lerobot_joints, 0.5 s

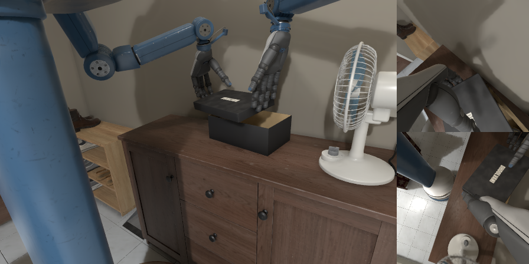R joints 46 46 -68 103 66 -99 -20, 521 -318 276, -36 -66 -66, 7 68 -73, 42, tips 79 147 105, 38 204 137, 6 217 146, -25 206 139, -57 175 120. L joints 21 13 -39 99 11 -102 116, 658 41 219, 4 -49 -87, -30 -84 46, 136, tips 21 16 175, 29 -144 178, 5 -149 178, -18 -150 173, -40 -147 146. Torso joints 716. Camera -242 -543 437, 72 58 -37, 60 -80 -8
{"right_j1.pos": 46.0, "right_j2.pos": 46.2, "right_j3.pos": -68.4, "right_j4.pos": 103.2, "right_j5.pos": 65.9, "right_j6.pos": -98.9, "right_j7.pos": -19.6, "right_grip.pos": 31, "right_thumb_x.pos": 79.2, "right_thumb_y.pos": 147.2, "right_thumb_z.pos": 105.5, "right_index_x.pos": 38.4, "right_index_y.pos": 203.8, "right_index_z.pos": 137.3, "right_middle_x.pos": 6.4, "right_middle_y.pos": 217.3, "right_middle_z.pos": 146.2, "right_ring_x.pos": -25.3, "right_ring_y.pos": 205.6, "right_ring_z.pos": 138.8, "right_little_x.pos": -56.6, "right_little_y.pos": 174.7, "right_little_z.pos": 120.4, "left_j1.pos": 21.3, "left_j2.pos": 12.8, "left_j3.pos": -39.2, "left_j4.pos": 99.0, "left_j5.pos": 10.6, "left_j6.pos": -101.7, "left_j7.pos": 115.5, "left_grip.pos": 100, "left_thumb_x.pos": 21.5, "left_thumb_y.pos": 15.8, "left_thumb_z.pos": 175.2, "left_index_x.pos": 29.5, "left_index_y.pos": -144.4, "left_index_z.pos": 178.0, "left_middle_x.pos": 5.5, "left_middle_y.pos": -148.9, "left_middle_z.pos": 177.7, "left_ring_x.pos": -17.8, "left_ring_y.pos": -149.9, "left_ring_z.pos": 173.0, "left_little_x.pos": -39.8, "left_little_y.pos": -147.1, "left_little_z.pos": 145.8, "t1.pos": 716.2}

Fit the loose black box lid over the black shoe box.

{"right_j1.pos": 49.7, "right_j2.pos": 47.7, "right_j3.pos": -69.8, "right_j4.pos": 95.2, "right_j5.pos": 65.4, "right_j6.pos": -94.7, "right_j7.pos": -37.1, "right_grip.pos": 35, "right_thumb_x.pos": 79.3, "right_thumb_y.pos": 147.3, "right_thumb_z.pos": 105.1, "right_index_x.pos": 38.2, "right_index_y.pos": 203.9, "right_index_z.pos": 137.7, "right_middle_x.pos": 5.3, "right_middle_y.pos": 229.4, "right_middle_z.pos": 128.0, "right_ring_x.pos": -25.3, "right_ring_y.pos": 205.7, "right_ring_z.pos": 138.7, "right_little_x.pos": -56.6, "right_little_y.pos": 174.7, "right_little_z.pos": 120.4, "left_j1.pos": 26.1, "left_j2.pos": 10.8, "left_j3.pos": -46.8, "left_j4.pos": 94.2, "left_j5.pos": 14.0, "left_j6.pos": -100.8, "left_j7.pos": 131.3, "left_grip.pos": 93, "left_thumb_x.pos": 21.5, "left_thumb_y.pos": 15.5, "left_thumb_z.pos": 175.3, "left_index_x.pos": 28.4, "left_index_y.pos": -131.9, "left_index_z.pos": 180.9, "left_middle_x.pos": 5.4, "left_middle_y.pos": -147.2, "left_middle_z.pos": 178.0, "left_ring_x.pos": -17.8, "left_ring_y.pos": -149.6, "left_ring_z.pos": 173.1, "left_little_x.pos": -39.8, "left_little_y.pos": -147.1, "left_little_z.pos": 145.8, "t1.pos": 716.1}
